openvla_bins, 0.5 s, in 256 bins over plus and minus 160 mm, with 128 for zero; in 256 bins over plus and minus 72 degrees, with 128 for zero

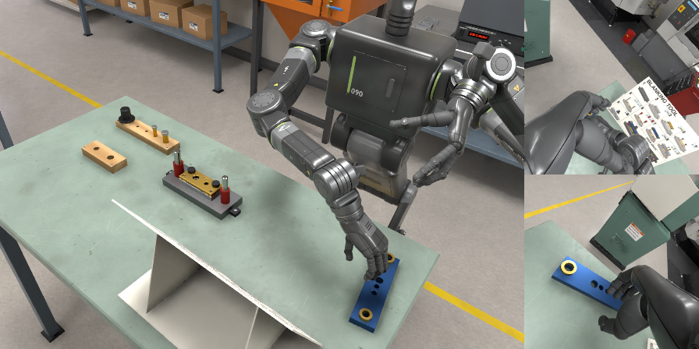R 224 198 944, -10 78 62, 82 42 -38, 38, tips 15 20 124, 21 74 126, 4 73 125, -12 74 122, -28 76 109. L 272 -46 782, -90 35 24, -23 -88 43, 96, tips 15 12 123, 21 -106 124, 4 -106 125, -13 -107 122, -28 -104 102. Base. Camera 816, 5 -77 -63

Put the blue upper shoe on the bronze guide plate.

157 153 130 130 124 119 102 128 128 128 128 128 128 128 128 128 128 128 128 128 128 128 128 128 128 128 128 128 255 128 128 128 128 128 128 128 128 128 128 128 128 128 128 128 128 128 128
